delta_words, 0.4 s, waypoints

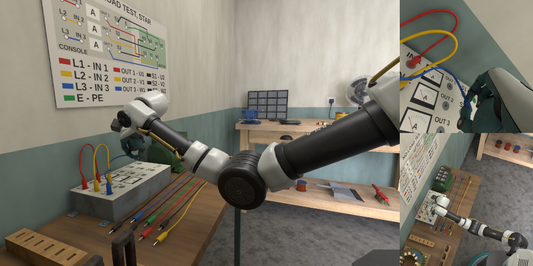R -221 194 642, 2 97 24, -81 -12 57, 0, tips 18 36 106, 18 58 108, 7 44 63, -10 41 56, -22 41 51. Base. Camera 306, 0 17 99, 100 2 0

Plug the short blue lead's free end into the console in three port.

R left 4 up 8 near 30 tipnear 12 cw 6 tipleft 11 close 1t500505498i501494497m500500500r499502499l500500500 B500500500
